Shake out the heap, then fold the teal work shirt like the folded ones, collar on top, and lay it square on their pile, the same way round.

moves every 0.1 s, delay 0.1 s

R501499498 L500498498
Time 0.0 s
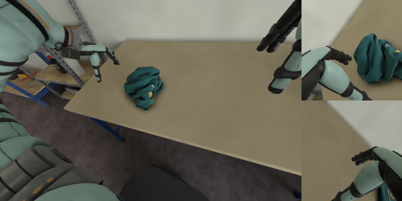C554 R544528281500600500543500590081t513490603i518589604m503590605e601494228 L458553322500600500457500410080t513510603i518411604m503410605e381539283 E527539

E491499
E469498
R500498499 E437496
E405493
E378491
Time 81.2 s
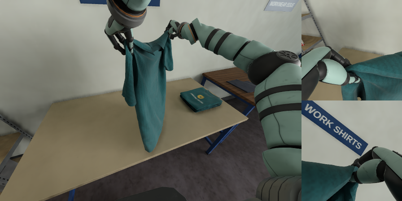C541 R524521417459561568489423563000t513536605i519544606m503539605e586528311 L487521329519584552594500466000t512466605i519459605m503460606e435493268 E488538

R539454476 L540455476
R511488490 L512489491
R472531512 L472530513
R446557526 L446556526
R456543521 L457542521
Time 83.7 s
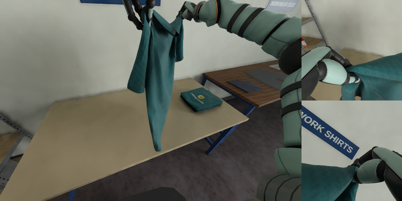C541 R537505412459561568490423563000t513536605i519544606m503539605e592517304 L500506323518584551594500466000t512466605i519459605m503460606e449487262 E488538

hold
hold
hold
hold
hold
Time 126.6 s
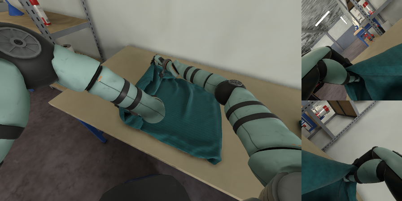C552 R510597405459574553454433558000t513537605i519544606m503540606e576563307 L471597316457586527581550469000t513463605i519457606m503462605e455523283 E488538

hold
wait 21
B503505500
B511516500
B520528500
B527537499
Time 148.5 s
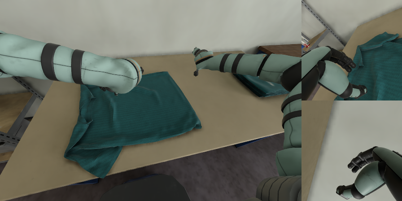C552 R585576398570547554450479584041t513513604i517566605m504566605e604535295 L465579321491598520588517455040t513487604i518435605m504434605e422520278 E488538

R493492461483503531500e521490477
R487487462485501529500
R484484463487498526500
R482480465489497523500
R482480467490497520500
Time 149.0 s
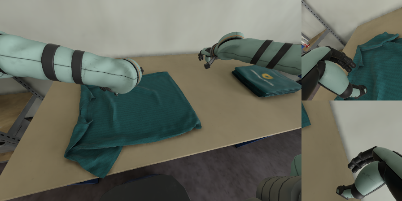C552 R580573376532590530464482591041t513513604i517566605m504566605e617528281 L464579321491598520588517455040t513487604i518435605m504434605e421520278 E488538

R483480470492496518500
R486481474494496515500
R488483479495497512500
R491487484496497509500
R493490489498498506500
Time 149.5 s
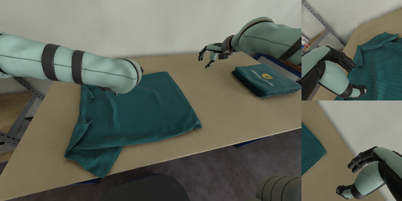C552 R570564360500598518464483592041t513513604i517566605m504566605e623525271 L464579321491598520588517455040t513487604i518435605m504434605e421521278 E488538

R496494493499499503500
hold
R500498499
hold
hold
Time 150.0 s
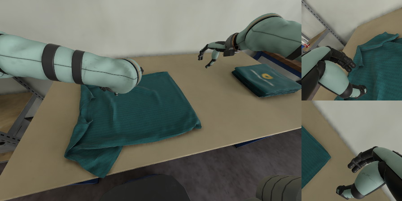C552 R568562357494598516463483591041t513513604i517566605m504566605e624524269 L464579321491598520588517455040t513487604i518435605m504434605e421521278 E488538

hold
hold
R499498499
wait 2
R499498499
L498500499501497497500
L494502499503490491500
L489504499505480484500e485508497
R499498499 L485506499506470477500e478513495
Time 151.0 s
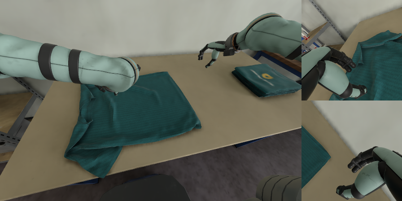C552 R568562357494598516463483591041t513513604i517566605m504566605e624524269 L463580321498597523593510465040t513487604i518435605m504434605e420521278 E488538

L480508500508460471500e473515492
L475509499509449467500e468517488
L470510498508439466500e466519485
L465508497507430466500e464519480
L462506494504423467500e463518475
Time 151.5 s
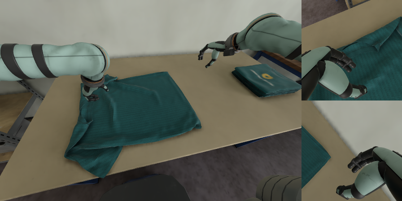C552 R568562357494599516463483591041t513513604i517566605m504566605e624524269 L451585322519585549573454551040t513487604i518435605m504434605e404528272 E488538

L460504492501418469500e464518471
L460502491496416471500e467516469
L461499490492417472500e469513465
L463495490490421473500e473510464
L465490492488427475500e478508466
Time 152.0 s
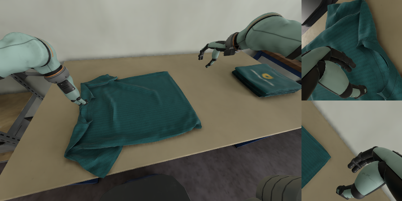C552 R568562357494599516463483591041t513513604i517566605m504566605e624524269 L429587317480587545430455556040t513487604i518435605m504434605e385536254 E488538

L469488493487435476500e483504469
L473487495488444478500e487502473
L477486497490454481500e490500476
L482488498492465485500e494499484
L488490499495477489500e496500488
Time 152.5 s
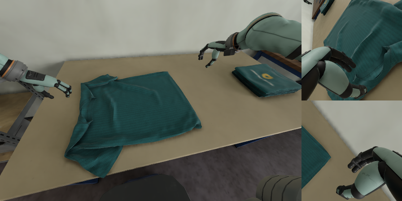C552 R568562357494599516463483591041t513513604i517566605m504566605e624524269 L414581314493600504408495461040t513487604i518435605m504434605e375538236 E488538

L494494499497488494500
L498498499
hold
hold
hold
E510502
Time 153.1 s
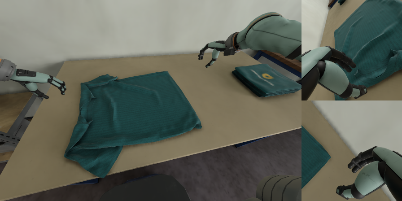C552 R568562357494599516463483591041t513513604i517566605m504566605e624524269 L412579314500600499415500447040t513487604i518435605m504434605e374537233 E488538

E530505
E547508
E548508
hold
hold
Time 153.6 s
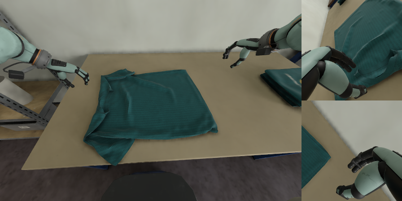C554 R590561345497599517480483596041t513513604i517566605m504566605e630524248 L428579329500600500407500463040t513487604i518435605m504434605e377537255 E498540

hold
hold
hold
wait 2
L504499497500500501500t500499500
L508500494500501502500t500494500i500504500m500502500
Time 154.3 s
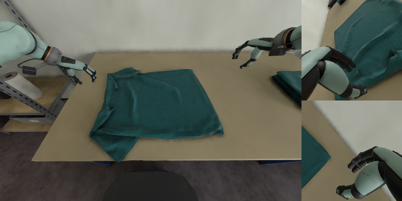C554 R594561342497599517483483597041t513513604i517566605m504566605e630524244 L432579331500600500406500466040t513487604i518435605m504434605e378537259 E500540

L513502492500502503500t500498500i500502500
L517503490499503504500t500494500i500504500
L519505488499504505500t500501500i500499500
L521507487499504506500i500499500
L521508487498504507500
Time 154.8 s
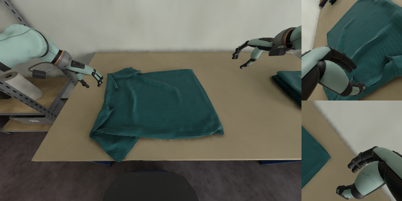C554 R594561342497599517483483597041t513513604i517566605m504566605e630524244 L440581326492600499405492470034t513483605i518437605m504436605e379536261 E500540

L521510487498505507500
L520511488499505507500
L519513488498505507500
L517515488498506507500
L515517489498506508500
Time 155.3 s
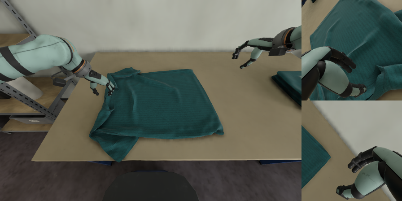C554 R594561342497599517483483597041t513513604i517566605m504566605e630524244 L451588320478597497405478480036t513485605i518436605m504436605e384538268 E500540

L512520490498506509500
L509522492498506509500
L505523493499505507500
L501523495
L499522496
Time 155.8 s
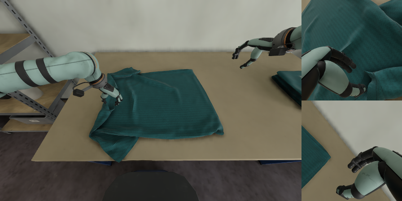C554 R594561342497599517483483597041t513513604i517566605m504566605e630524244 L455601315463593497408463491036t513485605i518436605m504436605e390542276 E500540

L498519497500500500500
L498515498
L499510499
L500504499
hold
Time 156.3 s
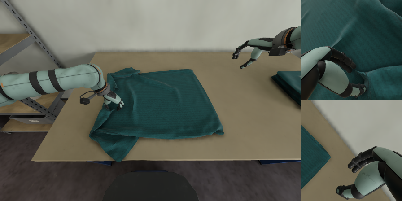C554 R594561342497599517483483597041t513513604i517566605m504566605e630524244 L455610315463593496408463491036t513485605i518436605m504436605e390547276 E500540

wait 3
L499499499
Lt500497500i500503500m500502500
L499499498t500495500i500505500m500505500
L499499497t500495500
L498500497t500495500i500505500m500504500
L498500497t500496500i500505500m500504500
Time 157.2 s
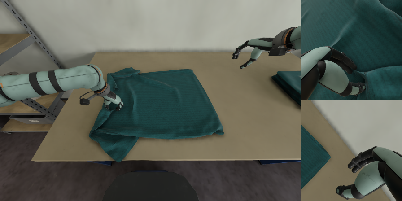C554 R594561342497599517483483597041t513513604i517566605m504566605e630524244 L455610314463593497408463491029t513481605i518440605m504440605e389547276 E500540

L498499497500501500500t500496500i500505500m500504500
L498499498t500495500i500505500m500504500
L498500498i500505500m500504500
L498500497t500496500i500505500m500504500
Lt500495500i500505500m500504500
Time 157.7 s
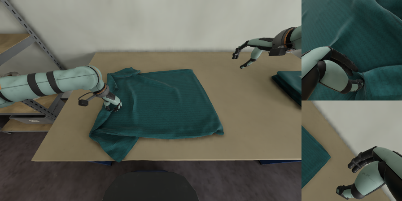C554 R594561342497599517483483597041t513513604i517566605m504566605e630524244 L454611314463593497408463492016t513475605i518447605m504446605e389547275 E500540

Lt500495500i500505500m500505500
Lt500495500i500506500m500505500
Lt500495500i500506500m500505500
Lt500495500i500506499m500505500
Lt500494500i500507498m500505500
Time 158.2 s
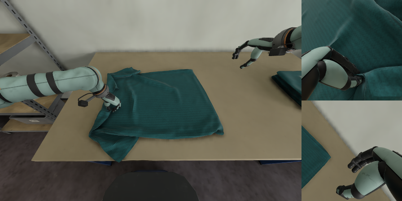C554 R594561342497599517483483597041t513513604i517566605m504566605e630524244 L453611313463593497408463492003t513469605i518455606m504452605e388547275 E500540

Lt500493500m500505500
Lm500505500
Lt500497499i499502500m500505500
Lt501486496i499507497m500504498
Lt503472489i498517492m500508495
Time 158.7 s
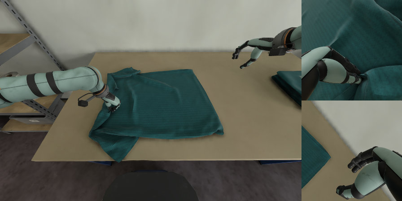C554 R594561342497599517483483597041t513513604i517566605m504566605e630524244 L453611313463593497408463492000t512468606i518456606m504459606e388547275 E500540

Lt506459480i497524487m501511493
Lt507457476i496526485m501510494
Li497528484
hold
hold
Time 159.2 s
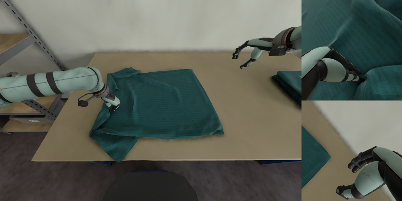C554 R594561342497599517483483597041t513513604i517566605m504566605e630524244 L453611313463593497408463492000t511462605i519456606m504464603e388547275 E500540

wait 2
L499495499500500499500
L498490499500500497500
L497486498500500495500
L494483498501500494500
L491481498501500492500i495527485
